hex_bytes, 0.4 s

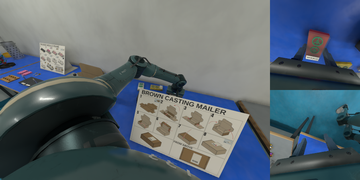R 451 402 -195, 9 98 19, -96 13 -24, 60. L 294 510 501, 11 97 23, -90 0 44, 56. Base. Head 52 40. Camera 544, 0 65 76, 100 0 0

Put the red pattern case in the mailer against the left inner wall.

80080080080080080074878691B43E80080080089E800800800800800
